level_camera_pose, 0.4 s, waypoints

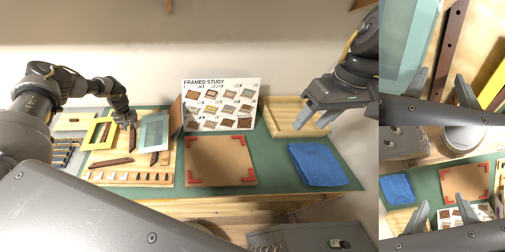R 296 302 243, 0 100 0, -100 0 -8, 50. L -331 710 542, 0 100 0, -98 0 -19, 50. Base. Head 20 52. Camera 764, 0 79 62, 100 0 0
R574575311500600500400500492050 L417678385500600500402500481050 B500500500 E500500

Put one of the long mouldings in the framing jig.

L417684386
